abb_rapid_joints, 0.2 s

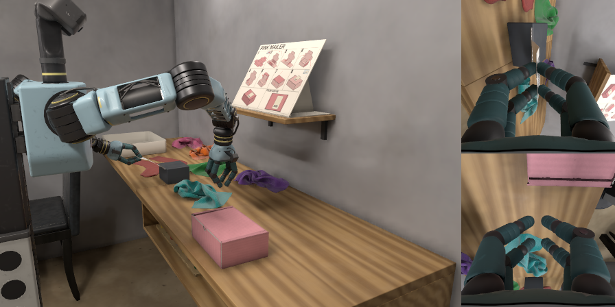R joints 109 25 -123 87 116 -61 -130, 514 -82 153, 0 13 -99, -100 -1 0, 8, tips 18 -12 131, 19 12 131, -19 12 131, -19 -12 131. L joints 68 121 -119 131 -75 -25 -32, 370 452 136, 92 0 -39, 39 0 92, 0, tips 19 4 130, 19 -7 131, -19 -6 131, -19 6 131. Torso joints 722. Base. Camera -4 -1124 528, 46 86 -24, 88 -47 0
T_ROB_R: MoveAbsJ [108.9,24.9,-123.2,86.8,115.6,-60.9,-130.2], vmax, fine, tool0;
T_ROB_R: g_MoveTo 8.2;
T_ROB_R: Set_thumb [18.5,-12.5,130.9];
T_ROB_R: Set_index [18.6,11.9,131.1];
T_ROB_R: Set_middle [-18.6,12.0,131.2];
T_ROB_R: Set_ring [-18.6,-12.0,131.1];
T_ROB_L: MoveAbsJ [67.7,121.0,-119.0,130.6,-75.5,-25.0,-31.7], vmax, fine, tool0;
T_ROB_L: g_MoveTo 0.0;
T_ROB_L: Set_thumb [18.5,4.2,130.4];
T_ROB_L: Set_index [18.6,-7.2,130.5];
T_ROB_L: Set_middle [-18.6,-5.6,130.9];
T_ROB_L: Set_ring [-18.6,5.9,130.5];
Set_torso [722.2];
Set_base [0.0,0.0,0.0];

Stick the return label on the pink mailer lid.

T_ROB_R: MoveAbsJ [108.9,25.6,-123.3,87.1,115.6,-60.7,-130.6], vmax, fine, tool0;
T_ROB_R: g_MoveTo 7.9;
T_ROB_R: Set_thumb [18.9,-12.3,131.0];
T_ROB_R: Set_index [18.6,11.5,131.2];
T_ROB_R: Set_middle [-18.6,11.9,131.3];
T_ROB_R: Set_ring [-18.6,-12.4,131.3];
T_ROB_L: MoveAbsJ [67.4,121.2,-118.8,131.4,-74.1,-25.2,-33.4], vmax, fine, tool0;
T_ROB_L: g_MoveTo 0.2;
T_ROB_L: Set_thumb [18.5,-5.6,125.9];
T_ROB_L: Set_index [18.6,6.3,124.1];
T_ROB_L: Set_middle [-18.6,9.3,122.8];
T_ROB_L: Set_ring [-18.6,-8.2,123.4];
Set_base [-1.1,-34.4,0.0];
